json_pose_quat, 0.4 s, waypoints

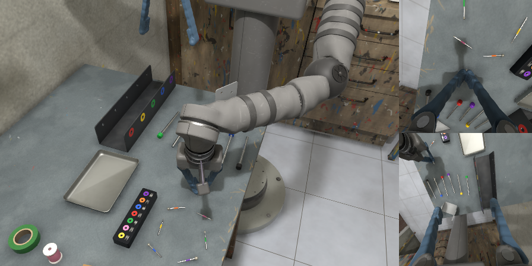R 399 -116 312, 0 0 -100, 2 -100 0, 124. L 588 59 13, -12 -4 -99, 34 -94 0, 0. Camera 1042 263 686, -66 -30 -69, -42 91 0
{"right": {"position": [0.399, -0.116, 0.312], "rotation": [0.000, 1.000, 0.010, 0.001], "gripper": 0.124}, "left": {"position": [0.588, 0.059, 0.013], "rotation": [0.012, 0.984, 0.170, -0.062], "gripper": 0.000}}

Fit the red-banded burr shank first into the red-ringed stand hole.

{"right": {"position": [0.400, -0.115, 0.311], "rotation": [0.000, 1.000, 0.010, 0.000]}, "left": {"position": [0.592, 0.062, 0.004], "rotation": [0.019, 0.937, 0.344, -0.059]}}
